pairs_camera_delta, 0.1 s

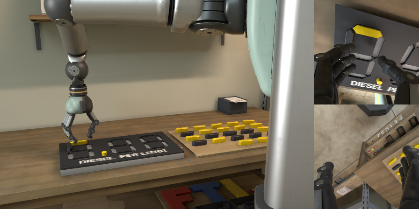R 588 -79 958, 1 97 22, -96 -5 28, 126, tips 0 -75 145, 23 74 147, 0 74 147, -23 74 147. L -269 110 1077, 1 97 22, 88 -11 46, 41, tips 0 30 145, 23 -29 146, 0 -29 147, -23 -28 147. Base. Camera 425, -1 -97 -23

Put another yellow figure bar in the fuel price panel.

R: position x=+0 y=+0 z=+0 rotation rx=-0.1 ry=+0.0 rz=+0.0 | L: position x=+53 y=-4 z=+6 rotation rx=-0.2 ry=-6.3 rz=-1.5 grip=-2 thumb thumb_x=+0 thumb_y=-1 thumb_z=+0 index index_x=+0 index_y=+1 index_z=+0 middle middle_x=+0 middle_y=+1 middle_z=+0 ring ring_x=+0 ring_y=+0 ring_z=+0 | base forward=+0 left=+0 turn_left=+0.0
